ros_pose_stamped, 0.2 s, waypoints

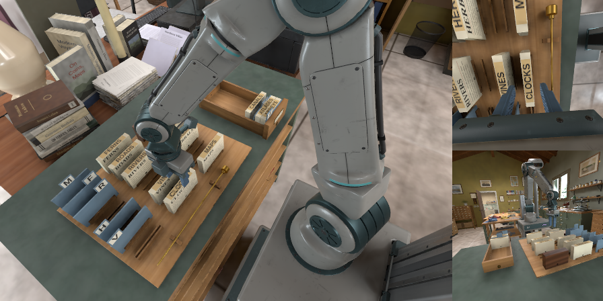R 448 53 124, 0 0 -100, -100 1 0, 44. Base. Camera 156 260 697, 32 -50 -81, -86 -52 -2
pose: {position: {x: 0.4477, y: 0.0534, z: 0.1243}, orientation: {x: -0.703, y: 0.711, z: 0.002, w: 0.000}}
gripper: {position: 0.0438}
base: {forward: 0.0000, left: 0.0000, turn_left: 0.000}

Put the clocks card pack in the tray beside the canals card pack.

pose: {position: {x: 0.4478, y: 0.0536, z: 0.0940}, orientation: {x: -0.706, y: 0.708, z: 0.002, w: 0.000}}
base: {forward: 0.0002, left: 0.0000, turn_left: 0.000}
